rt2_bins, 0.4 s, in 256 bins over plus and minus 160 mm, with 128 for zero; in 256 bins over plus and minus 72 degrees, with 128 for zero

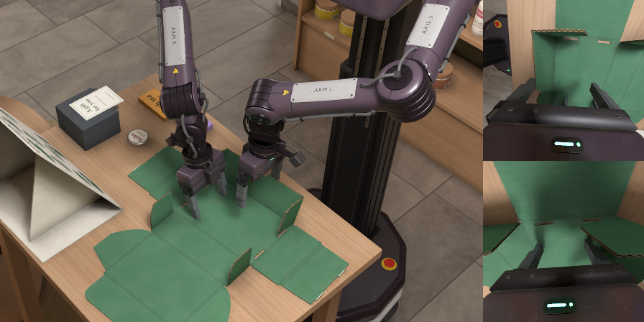R 476 -67 17, 0 25 -97, -100 -1 0, 83. L 412 25 79, 5 0 -100, 100 -1 5, 110. Base. Camera 1365 726 1385, -55 -43 -72, -64 76 3

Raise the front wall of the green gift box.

0 128 128 128 128 128 128 61 145 124 112 128 138 128 1 128 128 128
